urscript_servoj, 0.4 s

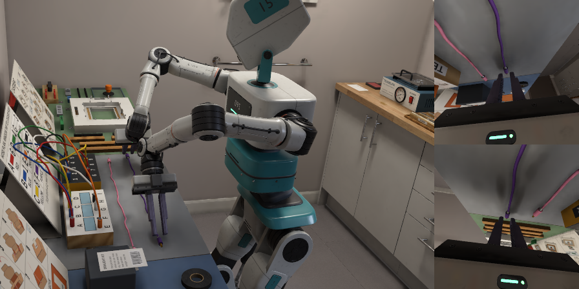R joints 105 28 -129 102 -97 100 -19, 440 -330 36, -1 -71 -71, 100 -2 0, 20. L joints 106 11 -129 93 -87 98 -16, 448 238 37, 1 71 -71, -100 1 0, 20. Torso joints 352. Base. Camera 768 1420 840, -34 -86 -39, -94 33 10
servoj([1.8369, 0.4876, -2.2433, 1.7741, -1.6955, 1.7375, -0.3338]) # right
rq_move(215) # right
servoj([1.8468, 0.1910, -2.2509, 1.6261, -1.5141, 1.7060, -0.2747]) # left
rq_move(216) # left
set_torso([0.352])
set_base([0.000, 0.000, 0.0000])

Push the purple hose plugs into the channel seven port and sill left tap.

servoj([1.7922, 0.4744, -2.2560, 1.7512, -1.7212, 1.7093, -0.3180]) # right
servoj([1.8022, 0.1791, -2.2683, 1.6003, -1.5404, 1.6792, -0.2652]) # left
set_base([0.000, 0.000, -0.0001])
